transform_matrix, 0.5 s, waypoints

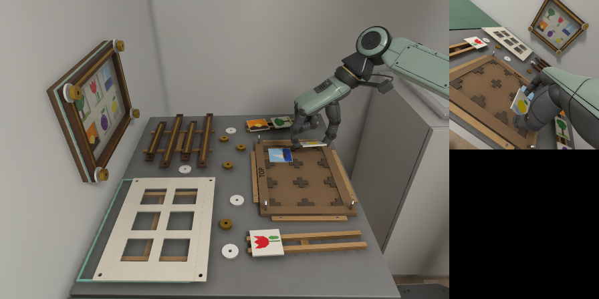R 433 -298 845, 2 5 -100, 100 4 2, 36, tips 20 19 148, 19 94 150, 8 53 80, -14 50 71. Base. Camera 644 369 1306, 1 -81 -58, -100 1 -4
matrix: -0.043 0.999 0.019 0.433 0.998 0.042 0.051 -0.298 0.050 0.021 -0.999 0.845; gripper: 0.036; thumb: 0.020 0.019 0.148; index: 0.019 0.094 0.150; middle: 0.008 0.053 0.080; ring: -0.014 0.050 0.071
base: 0.000 0.000 0.000

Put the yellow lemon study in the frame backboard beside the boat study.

matrix: 0.062 0.998 0.019 0.429 0.996 -0.063 0.063 -0.316 0.064 0.015 -0.998 0.839; gripper: 0.020; thumb: 0.019 0.024 0.148; index: 0.020 0.088 0.149; middle: 0.008 0.053 0.081; ring: -0.014 0.050 0.072
